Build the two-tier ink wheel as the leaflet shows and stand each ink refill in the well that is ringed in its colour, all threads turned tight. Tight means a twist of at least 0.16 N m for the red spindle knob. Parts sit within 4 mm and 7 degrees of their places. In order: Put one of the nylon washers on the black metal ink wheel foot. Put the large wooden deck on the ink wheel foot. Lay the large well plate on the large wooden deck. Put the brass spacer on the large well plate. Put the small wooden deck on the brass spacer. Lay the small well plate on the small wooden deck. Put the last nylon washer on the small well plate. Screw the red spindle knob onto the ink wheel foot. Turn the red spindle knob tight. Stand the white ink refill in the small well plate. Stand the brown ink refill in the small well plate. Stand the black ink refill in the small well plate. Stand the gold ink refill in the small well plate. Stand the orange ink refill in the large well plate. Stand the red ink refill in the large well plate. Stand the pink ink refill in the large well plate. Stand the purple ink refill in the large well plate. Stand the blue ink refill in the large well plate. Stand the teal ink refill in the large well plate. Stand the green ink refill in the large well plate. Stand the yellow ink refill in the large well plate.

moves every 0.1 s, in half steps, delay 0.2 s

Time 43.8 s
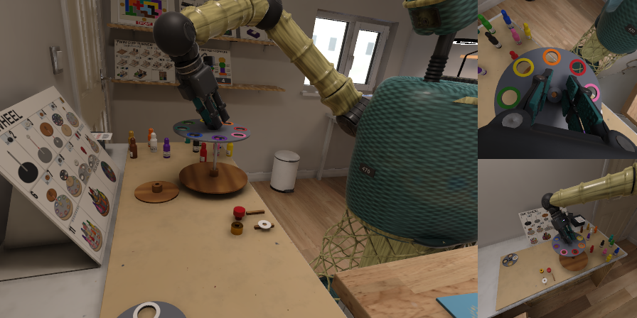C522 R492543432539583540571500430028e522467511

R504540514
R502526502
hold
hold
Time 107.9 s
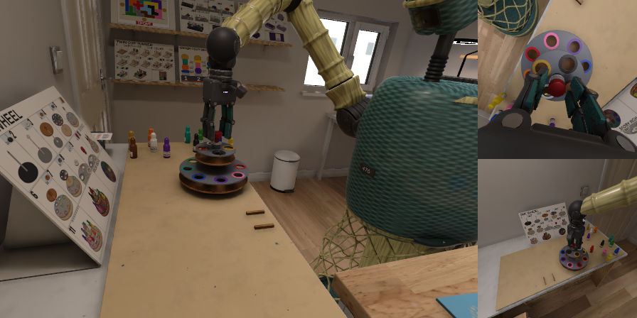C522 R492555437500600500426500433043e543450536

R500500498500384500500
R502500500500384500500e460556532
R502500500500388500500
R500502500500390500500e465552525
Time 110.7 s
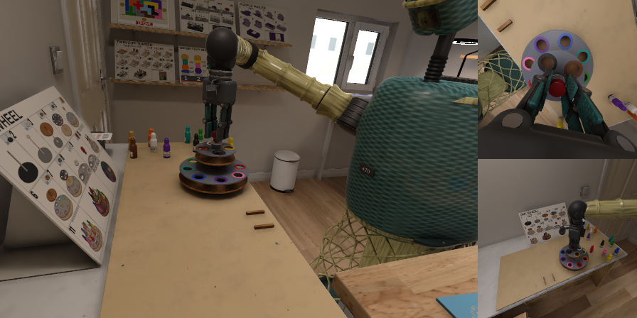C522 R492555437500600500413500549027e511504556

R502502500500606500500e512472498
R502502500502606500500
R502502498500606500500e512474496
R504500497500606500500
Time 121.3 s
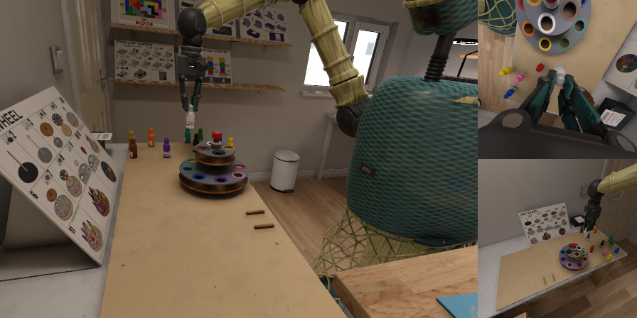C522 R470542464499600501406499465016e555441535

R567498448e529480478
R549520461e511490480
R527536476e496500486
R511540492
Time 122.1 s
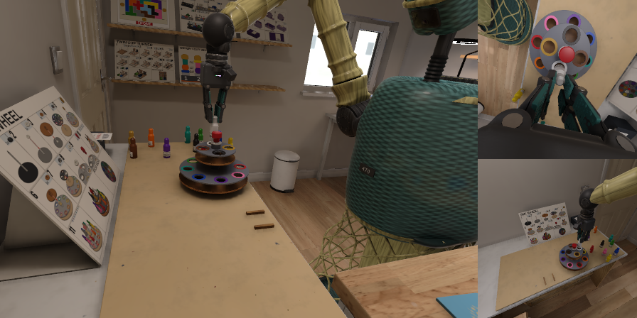C522 R488546450500600500406500465016e563435528

R498512500
R498524500
R498530498500500502500
R500528498
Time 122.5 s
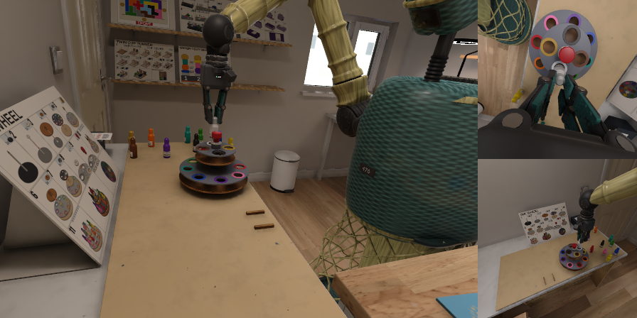C522 R488548450500600500406500465016e563435527

R502528500e487506494
R502526502e486508498
R500518500
hold
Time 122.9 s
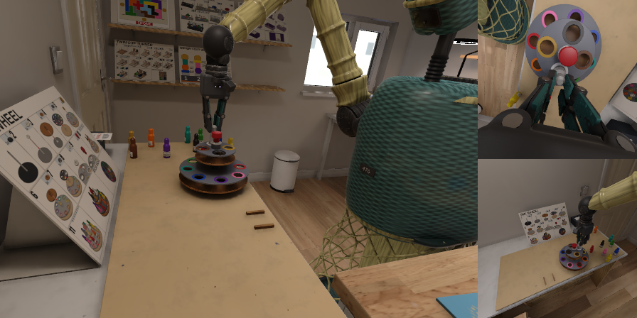C522 R488554450499600501406499465016e560436525

hold
hold
hold
R500500500500500500515
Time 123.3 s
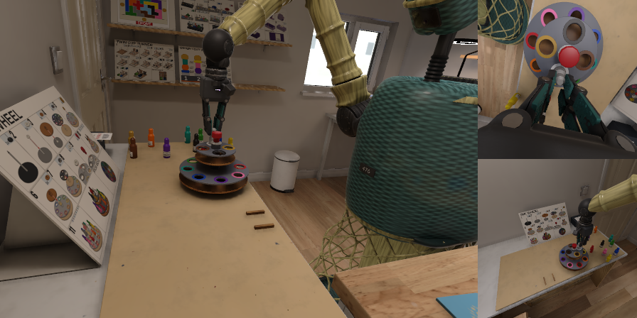C522 R488556450499600500406499465016e559437525

hold
hold
hold
R500496500
R500476500
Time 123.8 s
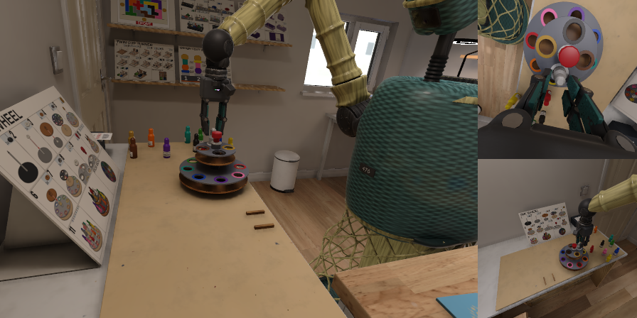C522 R488556450499600500406499465031e559437525

R498456500500500500504
R488454504500496500500
R475466508502490500500e491508520
R450490515500480500500
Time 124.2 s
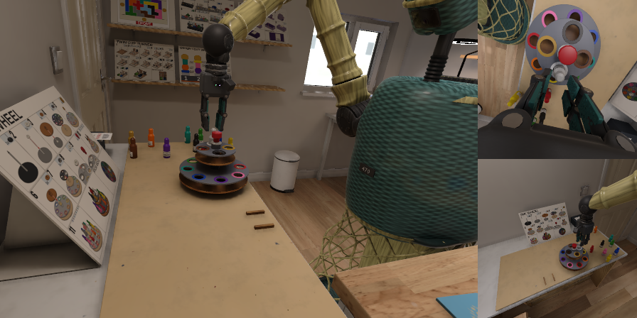C522 R487551450499600500406499465034e561436526

R428510522500470498500
R415520528500466498500
R411520527500464500500e437550523
R411518527500464502500e437552523
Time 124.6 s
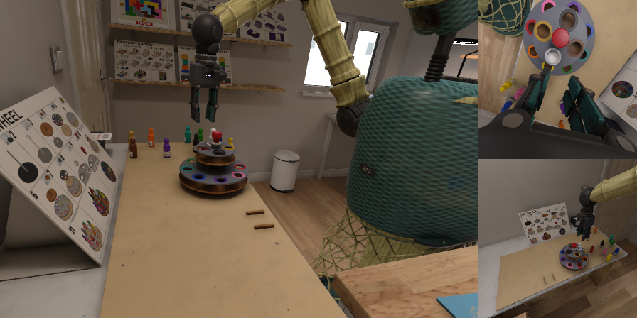C522 R478548453499600501412500452035e555440531

R413518527500464502500e440552521
R413518529500464502500
R411518527500462500500
R411518527500462500500
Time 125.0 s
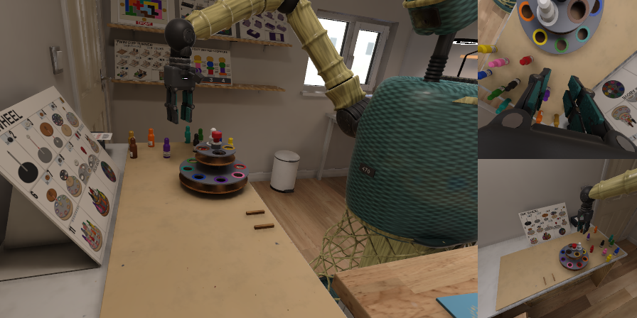C522 R459552459500600500428500430035e541451535

R413520527500464502500e449554507
R411518529498464502500
R413518529500464502500
R415518526500464502500
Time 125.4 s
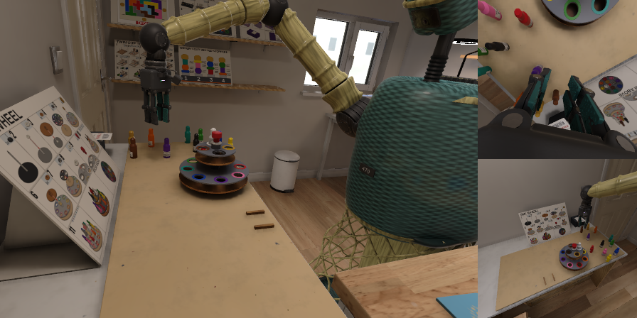C522 R439556465500600500450500413035e529463537

R421520524500466502500
R438534519500474502500e461552494
R455546513500482502500
R475550506500490502500
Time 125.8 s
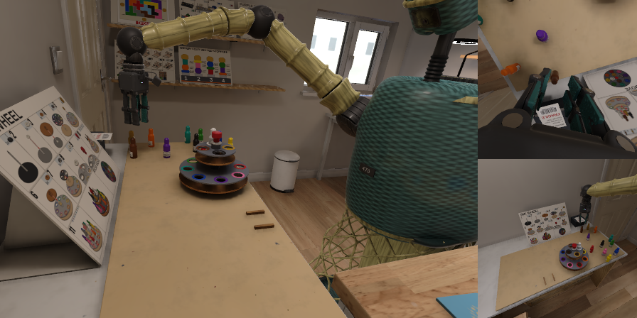C522 R421560471500600500475500403035e519475535

R492542499
R502524498
hold
hold
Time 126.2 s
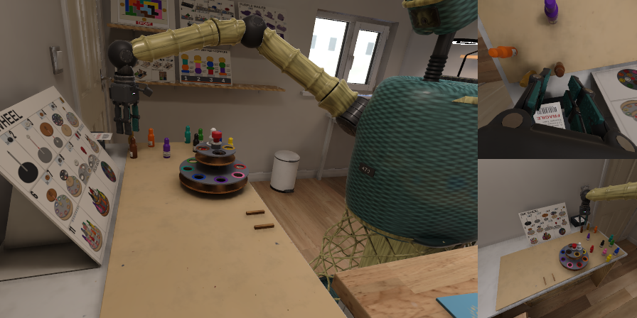C522 R414570473500600500483500401035e514483534

hold
R502514498
R502530498
R502536500
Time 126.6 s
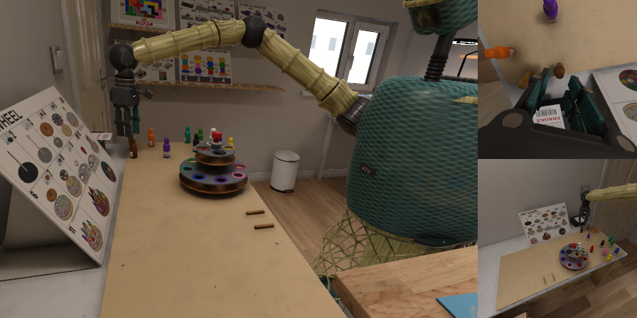C522 R414571473499600500483500401035e514483534

R500528500
R500516500
hold
hold
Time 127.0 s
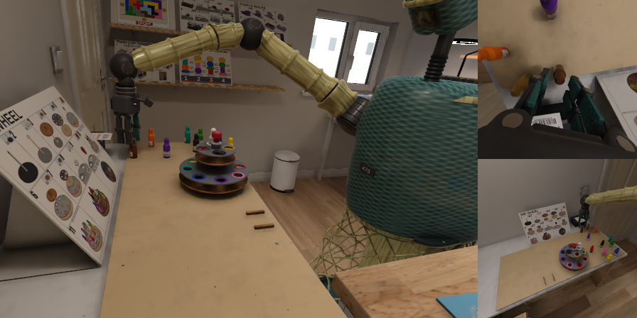C522 R414578473500600500483500401035e513485534

R502498500500500500474
hold
hold
hold
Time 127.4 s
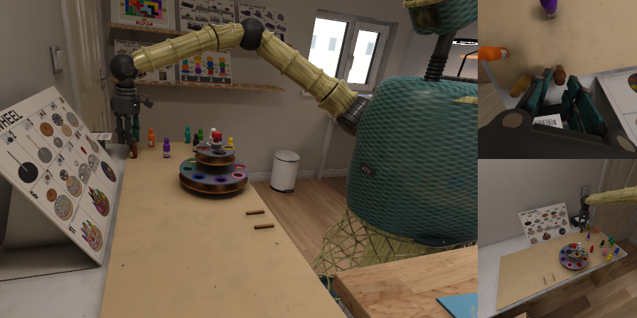C522 R414578473500600500483500401021e512485534

hold
R500500500500500500493
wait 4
R504476497e505496507
R509452493
R530436482
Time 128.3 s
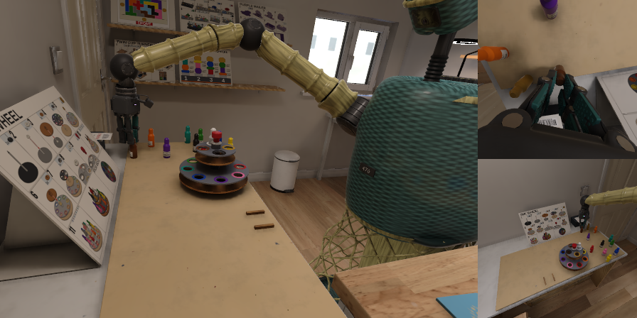C522 R414578473500600500483500401016e512485534

R552432468
R571440457
R578452452e537452507
R582460452e535456507
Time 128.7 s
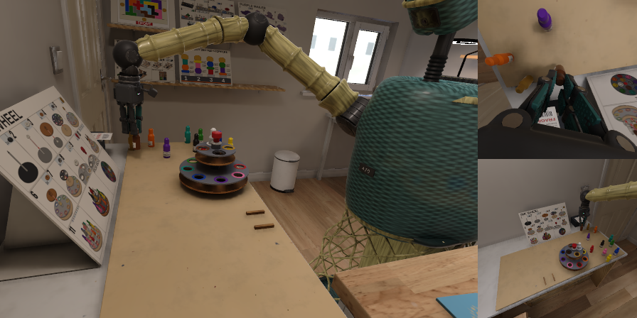C522 R420567470499600500483500401016e517478535

R584460452e537456505
R584458450e536456501
R583458448e536458497
R582458450e538458495
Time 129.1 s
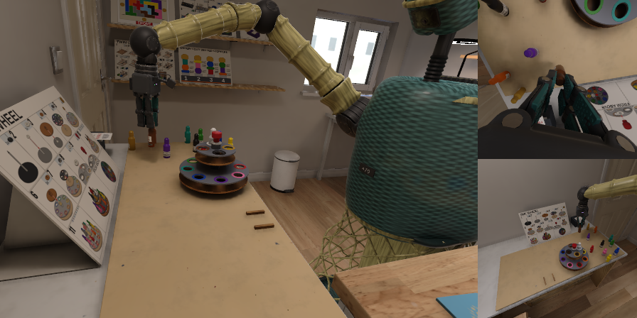C522 R437557460499600500483500401016e525467536

R582458450e537460493
R582458450e537462491
R584460450e537464489
R582460450e537464489
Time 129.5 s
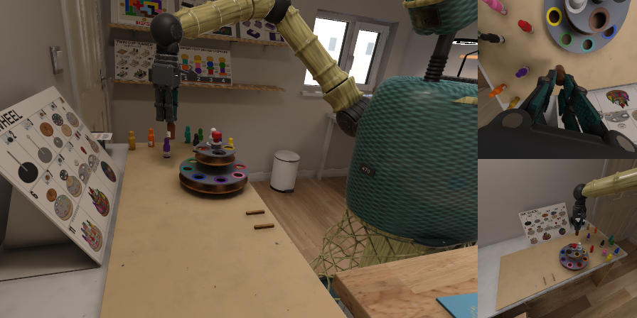C522 R455548449499600500483500401016e534458535

R576466453e533468487
R565488460e523478489
R548514471
R526532484
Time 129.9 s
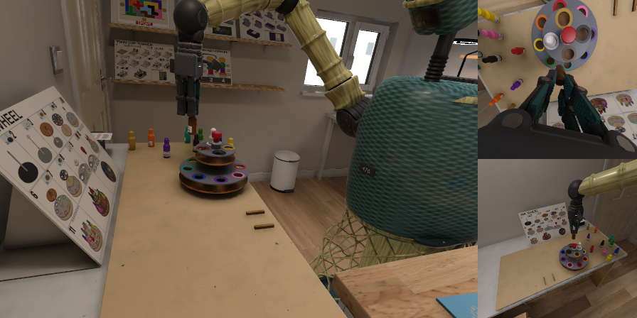C522 R473540439499600500483500401016e542450532

R509538495
R502526498
hold
hold
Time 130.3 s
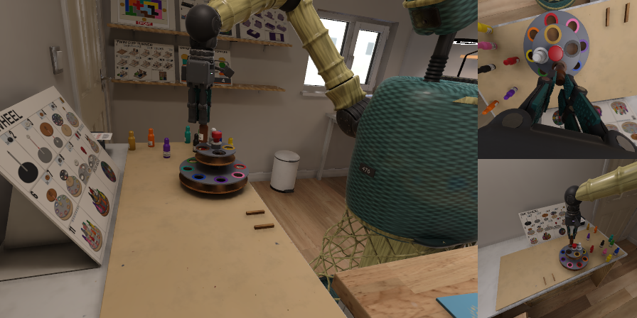C522 R479545435499600500483500401016e543449530

hold
R500510500
R500522500498500500500
R500528498e490510503
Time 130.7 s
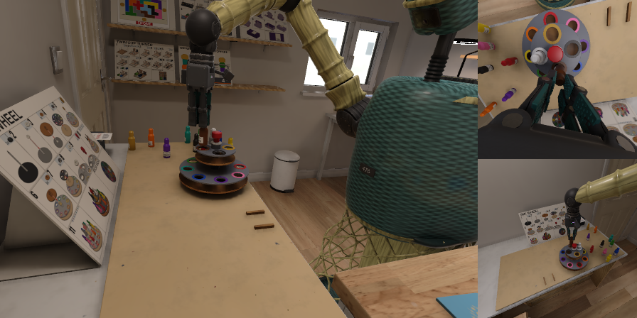C522 R479547435500600500483500401016e542449530

R500528500e488510502
R502530500e490508497
R502528500e491506495
R502516500e495504497
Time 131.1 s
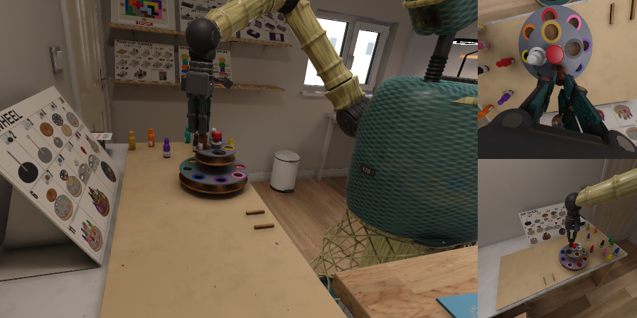C522 R479552435499600499483499401016e540451530

Re498502500
hold
hold
R500500498
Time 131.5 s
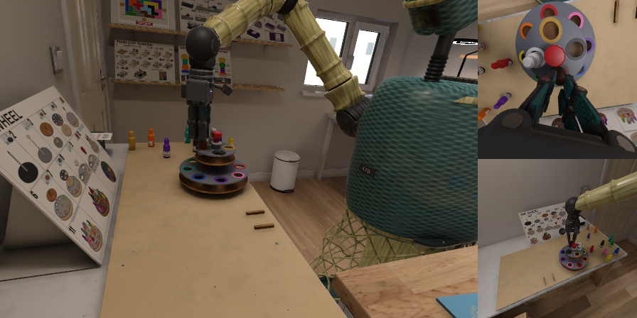C522 R479556435499600499483499401016e539452529

hold
R500500500500500502515
hold
R500500500500500500500
hold
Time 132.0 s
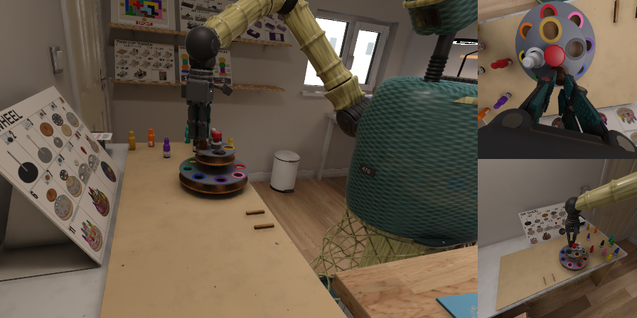C522 R479556435499600499483499401018e539452529

R500496500
R502476500500498500500
R501454504500496500500
R498444516500488500500e512496527
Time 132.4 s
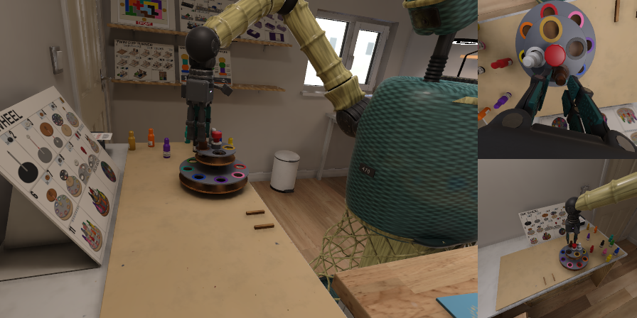C522 R479556435499600499483499401031e539451529

R496450531500478500504e506504544
R490474554500462500500e499518563
R488500570502448500500e491534578
R485516581502442500500e486546587
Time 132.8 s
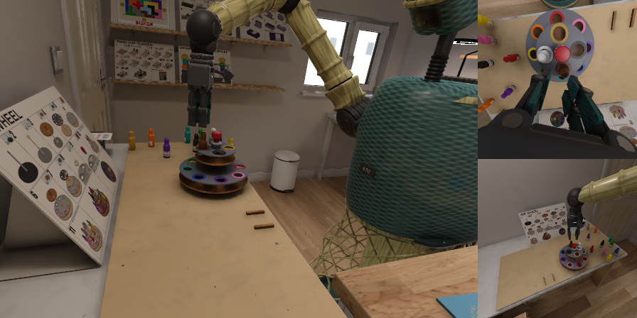C522 R479545438499600499493499400033e542451535

R486520585500438500500
R486520587500436500500
R486520587502436500500e494554586
R484522585502436500500e496558583
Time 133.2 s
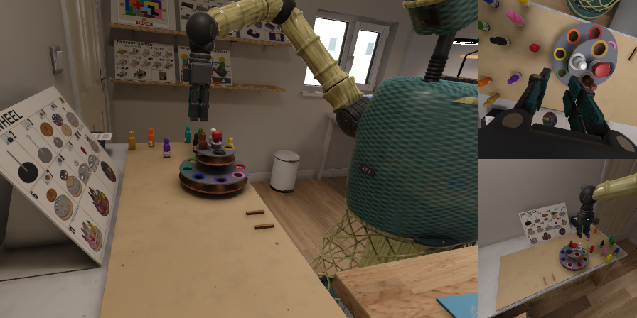C522 R476547455499600499534499406035e540459554

R484522585502438500500e502558581
R486522587500436500500e507560578
R486522585500436500500e509560576
R487526581502440500500e510558567
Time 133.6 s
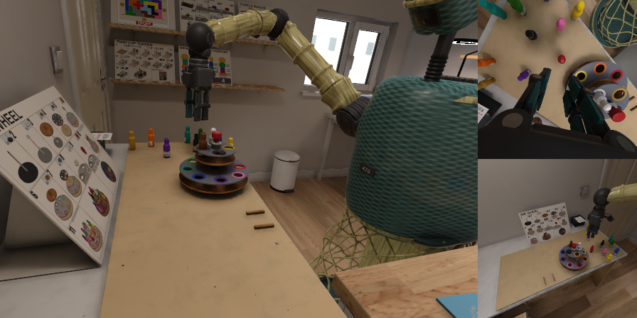C522 R472552474499600499573500432035e539472572

R488532572502446502500e508554557
R492550556502458502500e504550544
R495564535500472500500e496542529
R496564517500486500500e492530513
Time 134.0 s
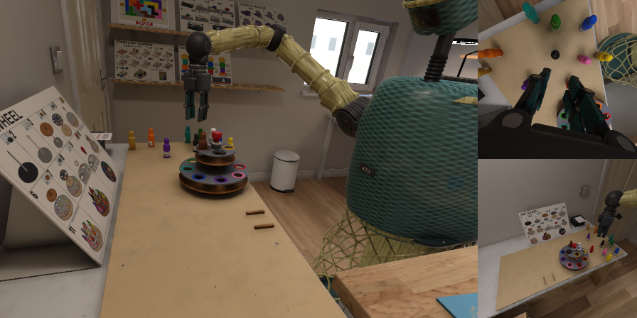C522 R469558492499600499596500471035e541485588

R499548504e492516503
R502524500e494508499
R502506498
hold
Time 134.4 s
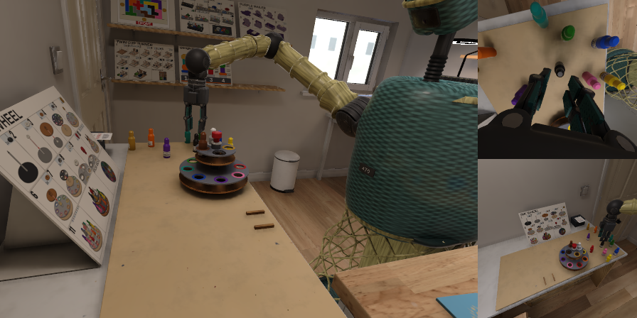C522 R468570497500600499599500484035e540492592

hold
R500514500502500500500
R500528502
R500534500
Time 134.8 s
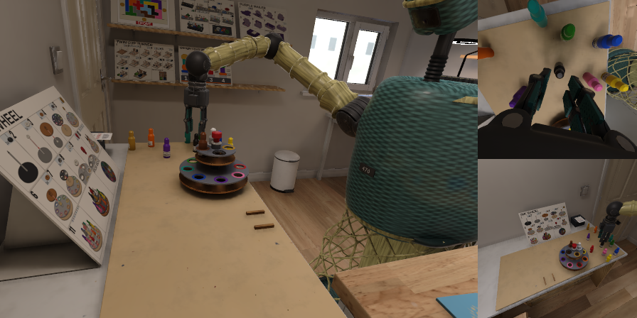C522 R468571497499600499599501483035e540492592

R502528500
R502516500
hold
hold
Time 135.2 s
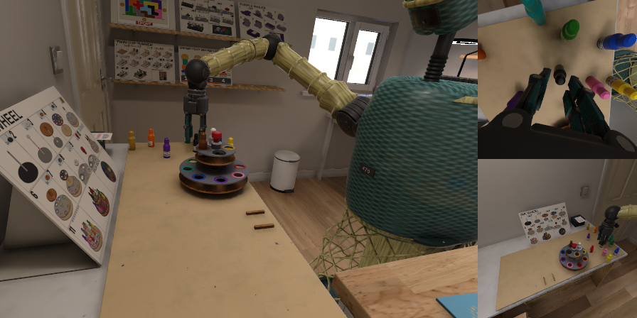C522 R468578497500600500599500483035e539493591

R502500498500500502474
hold
R500498500500500500500
R500498500
hold
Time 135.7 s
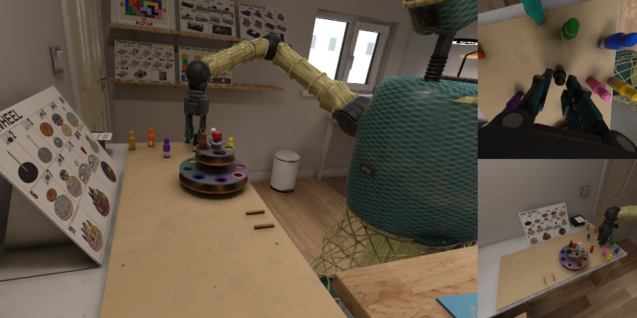C522 R468578497499600500599501483016e539493591

hold
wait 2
R502474498
R501444496e510488503
R505414489e514476496
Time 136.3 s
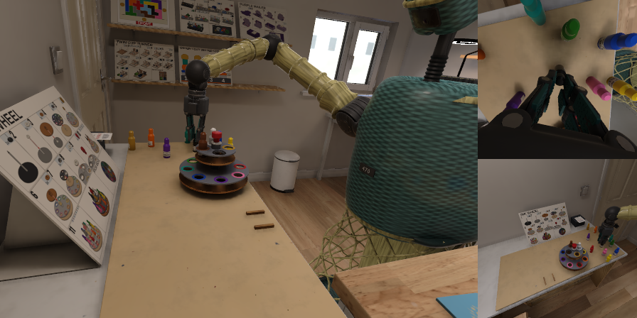C522 R468578497499600500599501483016e539493591

R507402481e512466488
R511398466e509456477
R517404451e505452467
R523416436e500450456
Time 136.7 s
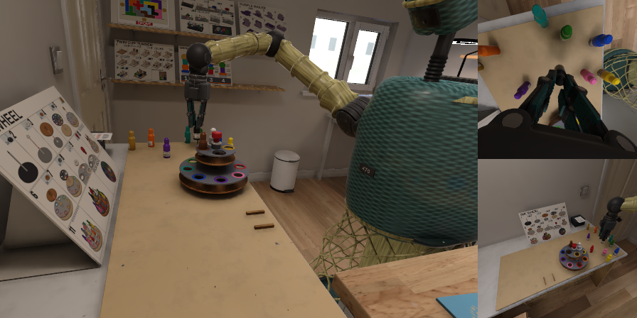C522 R469562495499600499599501483016e542488591

R527426423e497448448
R532440413e491448441
R535452404e489452435
R534464402e488456431
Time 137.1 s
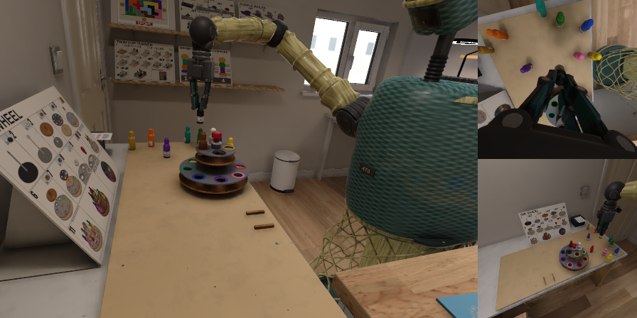C522 R473544483499600500599501483016e542478582

R534468402e490458429
R536468400e489460427
R538470398e489462425
R536472398e491464423
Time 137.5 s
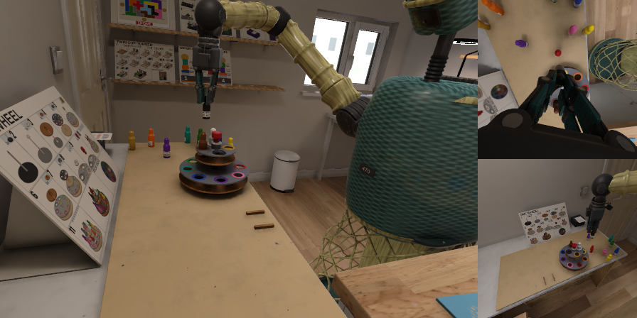C522 R481535462499600500599501483016e540467567

R536476400e493468422
R535494404e491476423
R532518411e485484427
R525554432e480498444
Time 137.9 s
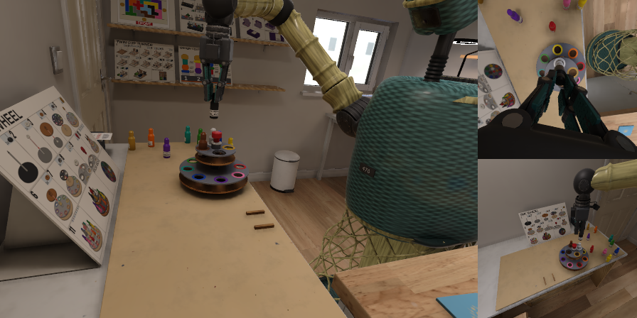C522 R489529440499600500599501483016e538459550

R516580455e474512461
R507576481
R501554496
R500528502
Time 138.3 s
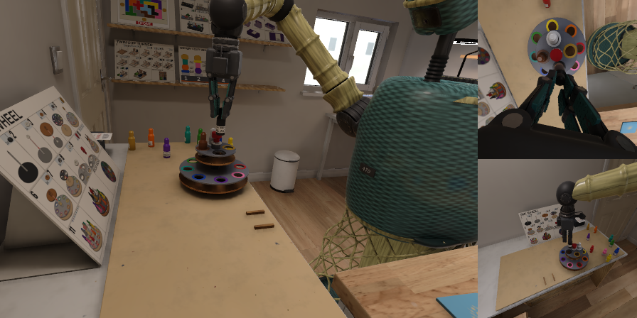C522 R495539425499600500599501483016e534458536

hold
hold
R502500500
hold
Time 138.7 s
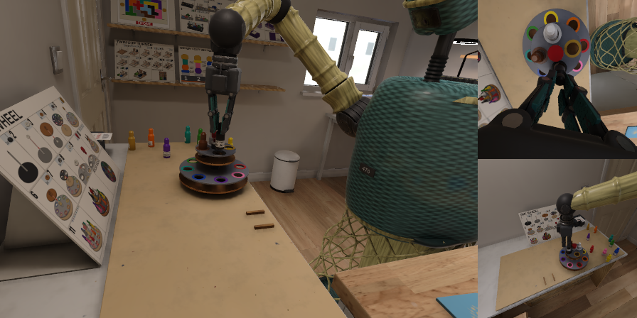C522 R495546424499600500599501483016e532459536

hold
R500510498500500498500
R500522500
R500530500
R500530500
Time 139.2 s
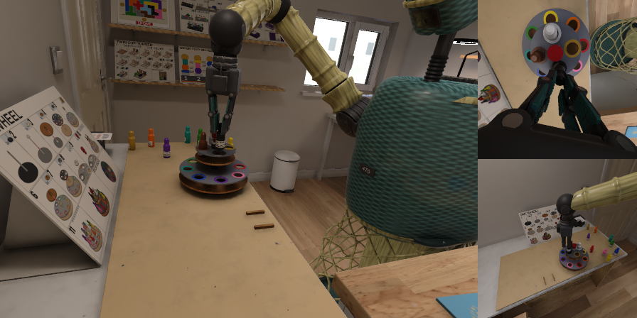C522 R495547424500600500599500483016e532460535

R502528500e490510497
R500526500e490510499
R500516500e494506499
Re498502498
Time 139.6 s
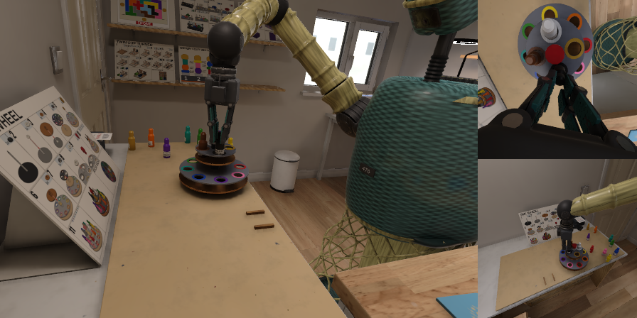C522 R495554424500600500599500483016e530462535

hold
hold
R500500500500500500515
hold
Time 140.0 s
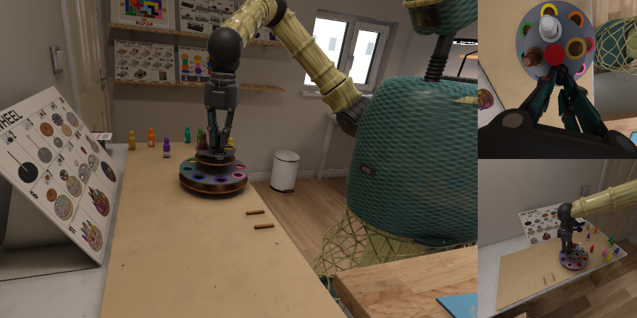C522 R495556424500600499599500483016e529462535

hold
hold
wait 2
R500494500
R498472500
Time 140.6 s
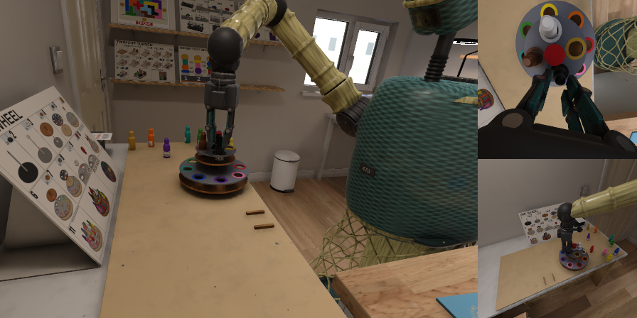C522 R495556424500600499599500483031e529462535

R494450503500498500500
R484440512500490500500e509498519
R468448527500480500504e498512531
R444476546500470500500e486528540
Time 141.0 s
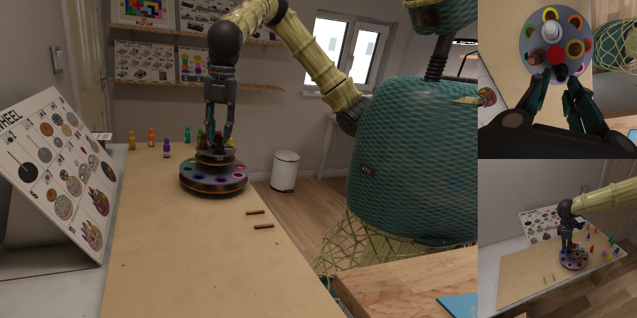C522 R494550425500600499599500484031e531461535

R426500561500460500500e478542546
R417514567500454500500e474552546
R417516569502452500500e474554544
R417516569502452500500
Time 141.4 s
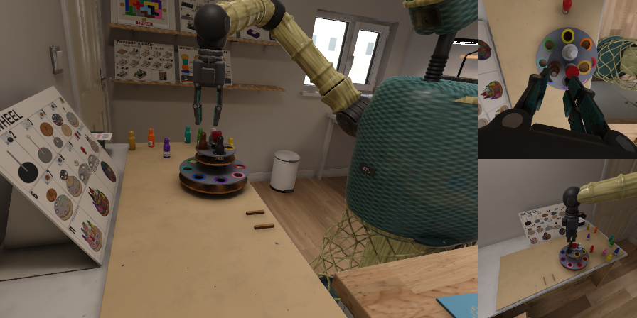C522 R483544434500600499600500505035e529466544

R415516569500452502500
R415516569500454502500
R415516569500452502500e480548531
R415518569500452500500e480550527
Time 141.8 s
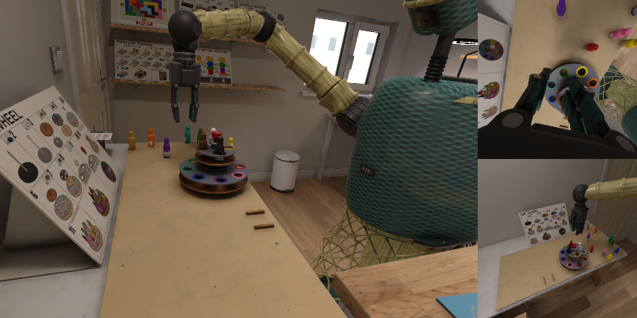C522 R465547449501600500592499540035e524477553

R415518569500452500500e483544521
R415516569500452502500e484540516
R415514569500452502500e486536512
R415514569500452502500e483536507
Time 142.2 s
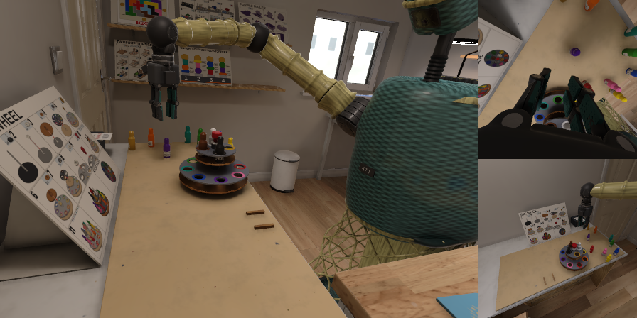C522 R446551464501600500572499570035e520487559

R415516567500452502500e482536503
R417520567500454502500e481534497
R424524561500456502500e481534495
R442544545501468504500
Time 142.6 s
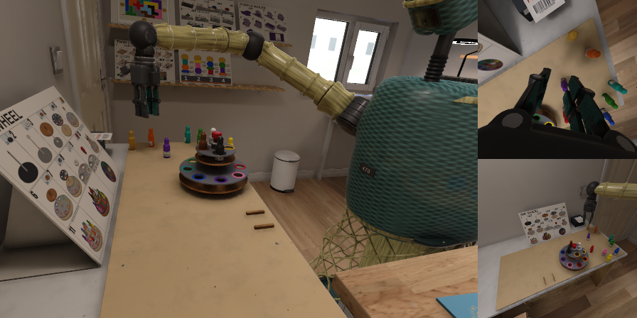C522 R427554479501600500543500590035e516495560

R462562530501478504500
R480564515502488502500
R492550503
R502528498
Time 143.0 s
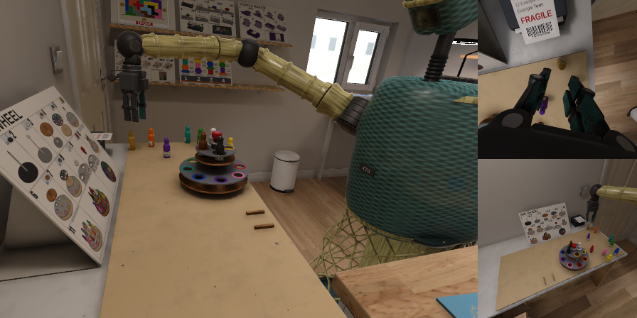C522 R414564489501600500518500598035e512503559

hold
hold
R500498498
hold
